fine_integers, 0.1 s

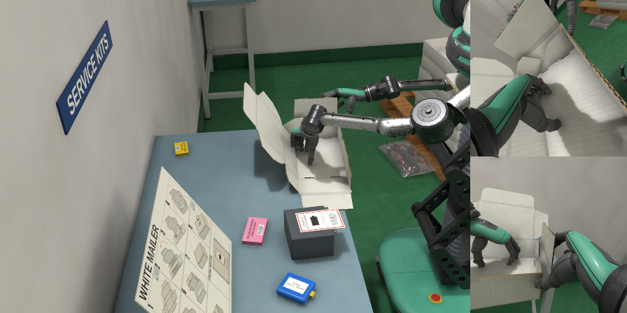R 452 -101 935, 64 31 -70, 75 -44 49, 82, tips 15 -3 124, 23 94 125, 6 94 125, -10 40 66, -22 39 59. L 542 29 867, 8 0 -100, -10 100 -1, 62, tips 14 -4 124, 21 -77 124, 4 -86 125, -12 -87 122, -27 -88 109. Base. Camera 710 1475 1830, 4 -83 -55, -100 0 -7
45178,-10108,93494,23000,15846,11502,8193,1466,-283,12402,2339,9396,12544,615,9422,12535,-1018,3978,6582,-2163,3892,5944,54238,2872,86665,-1495,30576,-44,6242,1446,-417,12370,2098,-7723,12398,398,-8596,12506,-1245,-8663,12167,-2743,-8850,10910,0,0,0

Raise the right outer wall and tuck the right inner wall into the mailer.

45522,-10151,93303,23000,15844,11480,7907,1571,-38,12499,2396,9444,12555,609,9403,12532,-1023,3981,6596,-2138,3893,5959,54216,2892,85241,-1511,30626,84,6177,1489,-871,12398,2120,-8515,12500,399,-8608,12511,-1277,-8700,12172,-2758,-8858,10908,3,-1,0
